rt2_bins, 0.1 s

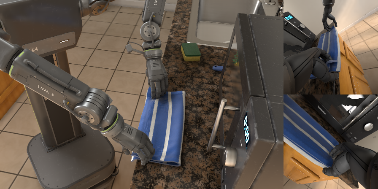R 640 46 925, 4 3 -100, 70 71 5, 42, tips 13 14 104, 17 69 104, 4 69 105, -10 63 102, -23 66 92. L 451 234 925, 6 -2 -100, -93 35 -6, 41, tips 13 -15 104, 18 -69 104, 3 -69 104, -11 -64 102, -23 -66 92. Camera 1014 -197 1545, -61 42 -67, 55 83 2

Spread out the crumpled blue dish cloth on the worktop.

0 127 127 128 127 129 128 125 128 128 128 128 128 128 128 127 129 128 128 128 128 128 128 127 128 128 128 129 128 152 129 123 127 128 132 128 128 133 128 128 128 128 128 128 128
